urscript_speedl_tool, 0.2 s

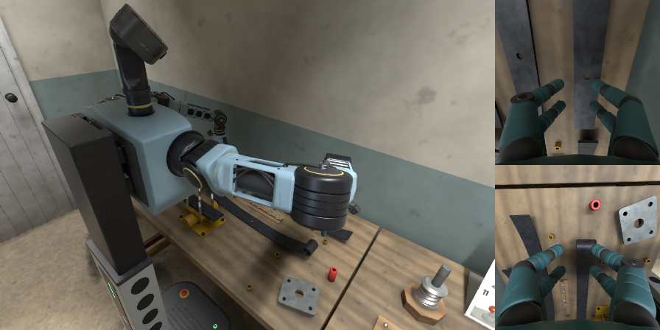R 252 581 586, 0 100 0, -66 0 -75, 38, tips 19 -27 131, 19 27 131, -19 27 131, -19 -27 131. L -135 688 1206, 0 100 -1, 66 1 75, 37, tips 19 27 131, 19 -27 131, -19 -27 131, -19 27 131. Base. Camera 740, 1 52 85, 100 -2 0

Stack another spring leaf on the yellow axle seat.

speedl(in_tool([0.000, 0.000, 0.000, 0.00, 0.00, 0.00]), a=5) # right
rq_move(169) # right
set_thumb([0.000, 0.000, 0.000]) # right
set_index([0.000, 0.000, 0.000]) # right
set_middle([0.000, 0.000, 0.000]) # right
set_ring([0.000, 0.000, 0.000]) # right
speedl(in_tool([0.029, 0.037, 0.013, 0.00, 0.00, 0.00]), a=5) # left
rq_move(169) # left
set_thumb([0.000, 0.000, 0.000]) # left
set_index([0.000, 0.000, 0.000]) # left
set_middle([0.000, 0.000, 0.000]) # left
set_ring([0.000, 0.000, 0.000]) # left
set_base([0.000, 0.000, 0.00])
